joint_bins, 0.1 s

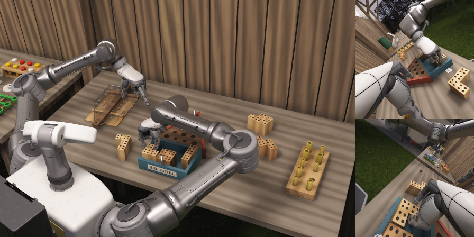R joints 94 40 -75 111 110 -51 -15, 513 93 74, -4 -1 -100, -19 98 0, 13, tips 15 30 134, 18 70 136, 7 48 68, -11 47 60. L joints 73 71 -44 101 117 -78 -28, 620 253 172, 0 0 -100, -21 98 0, 70, tips 9 8 134, 16 -110 135, 7 -47 80, -11 -43 71. Torso joints 579. Base. Camera -431 -839 1188, 62 51 -60, 61 -79 -4

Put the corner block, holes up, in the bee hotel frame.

128 128 128 128 128 128 128 34 128 128 128 128 128 128 128 128 128 128 128 128 128 128 128 128 128 128 128 173 128 128 128 128 128 128 128 128 128 128 128 128 128 128 128 128
